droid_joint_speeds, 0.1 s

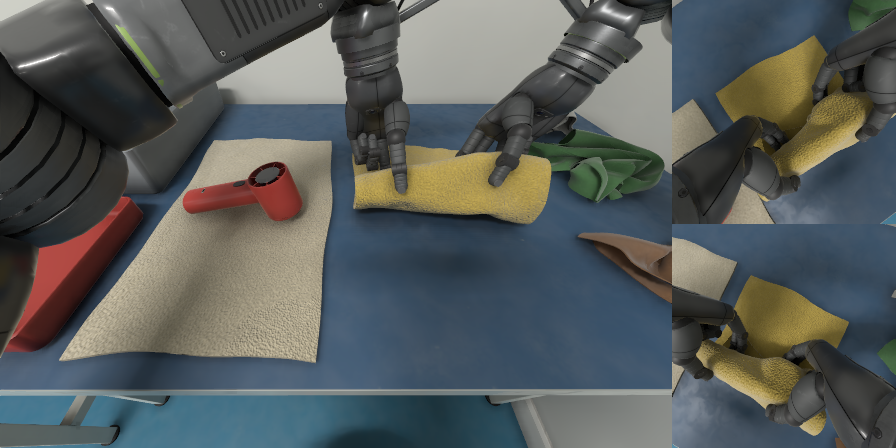R joints 135 43 -83 75 -64 101 -128, 593 -193 836, -63 40 -67, 74 5 -67, 56, tips 15 9 124, 24 79 125, 7 80 125, -11 43 56, -22 42 51. L joints 138 0 -89 51 119 -96 56, 587 -85 831, -69 -17 -70, -72 15 68, 41, tips 15 -15 125, 24 -73 126, 6 -69 126, -10 -43 56, -22 -42 51. Torso joints 22. Base. Head 0 20. Camera 331 -1 1036, 66 0 -75, 0 -100 0

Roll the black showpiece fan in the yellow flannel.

[-0.02, -0.22, -0.16, -0.46, 0.26, 0.30, -0.06, 0.57, 0.000, 0.000, 0.000, 0.000, 0.000, 0.000, 0.000, 0.000, 0.000, 0.000, 0.000, 0.000, 0.000, 0.000, 0.000, -0.13, -0.26, 0.04, -0.68, 0.18, -0.45, -0.21, 0.72, 0.000, 0.000, 0.000, 0.000, 0.000, 0.000, 0.000, 0.000, 0.000, 0.000, 0.000, 0.000, 0.000, 0.000, 0.000, 0.000, 0.000, 0.000, 0.00, 0.00, 0.00]
